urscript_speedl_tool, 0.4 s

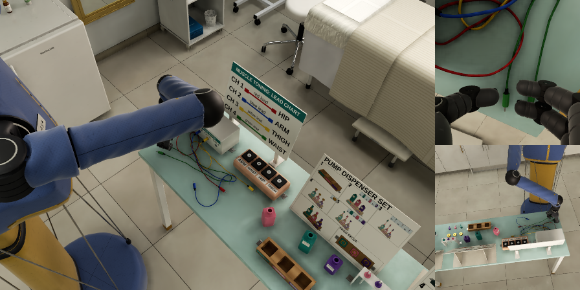R -221 1474 1120, -6 100 -3, -34 -5 -94, 21, tips 0 -23 159, 15 21 160, -15 21 160. Base. Camera 2337, 0 80 60, 100 0 0

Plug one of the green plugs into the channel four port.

speedl(in_tool([-0.033, 0.004, 0.040, -0.04, 0.04, -0.27]), a=5)
rq_move(220)
set_thumb([0.000, 0.000, 0.000])
set_index([0.000, 0.000, 0.000])
set_middle([0.000, 0.000, 0.000])
set_base([0.000, 0.000, 0.000])
